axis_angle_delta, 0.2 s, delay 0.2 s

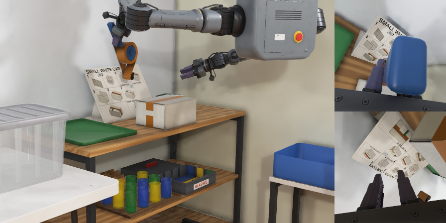R 642 82 237, 62 69 -36, -71 30 -64, 30. L 563 486 420, 75 -6 -66, 42 -73 54, 26. Base. Camera -1768 1388 551, 88 -44 -19, -45 -89 1

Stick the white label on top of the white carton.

right position: 0.0 0.1 0.0; rotation: -0.54 0.68 -0.50 0.1
left position: -0.1 0.1 0.1; rotation: -0.95 -0.32 0.00 0.7; gripper: 0.1
base: 1.0 3.2 11.8
